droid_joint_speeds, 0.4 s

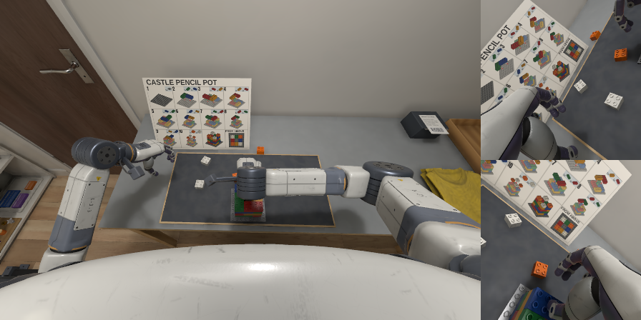R joints 47 25 -87 120 12 -95 89, 408 -17 105, -1 0 -100, 100 -1 -1, 39, tips 14 20 124, 23 74 126, 6 75 125, -10 40 66, -22 39 60. L joints -1 31 2 121 -134 81 162, 449 261 142, 1 0 -100, -82 57 -1, 54, tips 15 -12 125, 24 -81 125, 6 -81 125, -10 -40 66, -22 -39 60. Torso joints 760. Base. Head -1 58. Camera 116 -2 697, 53 -1 -85, -2 -100 0

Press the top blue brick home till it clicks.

[-0.02, 0.00, -0.01, -0.03, -0.02, 0.03, 0.00, 0.58, 0.002, 0.001, 0.001, 0.000, 0.000, 0.000, 0.000, 0.000, 0.000, 0.000, 0.000, 0.000, 0.000, 0.000, 0.000, 0.01, 0.00, 0.00, 0.00, 0.00, 0.00, 0.00, 0.43, 0.000, 0.000, 0.000, 0.000, 0.000, 0.000, 0.000, 0.000, 0.000, 0.000, 0.000, 0.000, 0.000, 0.000, 0.000, -0.002, 0.000, 0.000, 0.000, 0.00, 0.00]
